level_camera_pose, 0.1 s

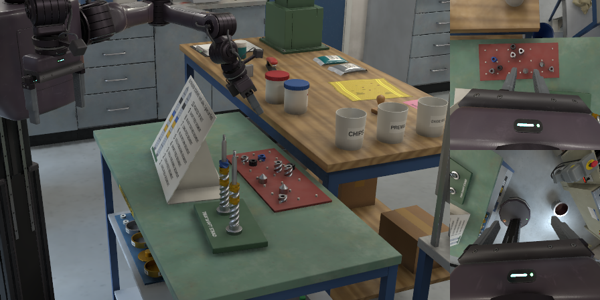R -342 456 1254, 0 100 0, -58 0 -82, 110. L 96 669 1850, 48 87 12, 24 0 -97, 34. Base. Camera 924, 0 40 92, 100 0 0
R415614563500600500442500418110 L524667713548587512524500403034 B500500500

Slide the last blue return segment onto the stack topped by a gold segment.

R414614563500600500442500418110 L527674722547586519538500407034
